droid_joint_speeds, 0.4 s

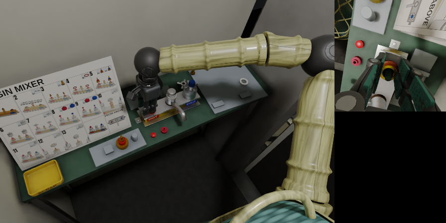R joints 126 26 68 109 -60 -76 -28, 633 21 83, 0 1 -100, 98 20 0, 28. Torso joints 465. Base. Camera 147 155 832, 50 -22 -84, -29 -95 8

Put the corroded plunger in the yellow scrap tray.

[0.00, 0.00, 0.00, 0.00, 0.00, 0.00, 0.00, 0.99, 0.000, 0.000, 0.000, 0.000]
